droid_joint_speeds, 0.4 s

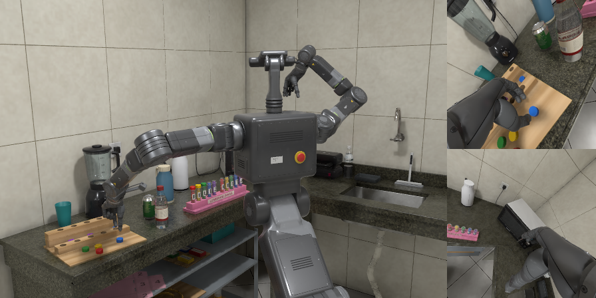R joints 126 64 -72 102 -88 106 -142, 390 -327 540, 0 0 -100, 100 0 0, 96, tips 15 -12 123, 21 106 124, 4 106 125, -13 107 122, -28 104 102. L joints 83 122 -117 106 109 -22 -34, 196 582 76, 0 -1 -100, -100 -2 0, 34, tips 15 -22 125, 24 -71 125, 7 -71 126, -10 -41 66, -21 -40 59. Torso joints 330. Base. Camera -1383 804 681, 90 -39 -19, -40 -92 -1

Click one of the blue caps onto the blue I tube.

[0.00, 0.00, 0.00, 0.00, 0.00, 0.00, 0.00, 0.00, 0.000, 0.000, 0.000, 0.000, 0.000, 0.000, 0.000, 0.000, 0.000, 0.000, 0.000, 0.000, 0.000, 0.000, 0.000, 0.09, -0.05, -0.17, -0.08, 0.05, 0.07, -0.10, 0.65, 0.000, 0.000, 0.000, 0.000, 0.000, 0.000, 0.000, 0.000, 0.000, 0.000, 0.000, 0.000, 0.000, 0.000, 0.000, 0.000, 0.000, 0.000, 0.000]
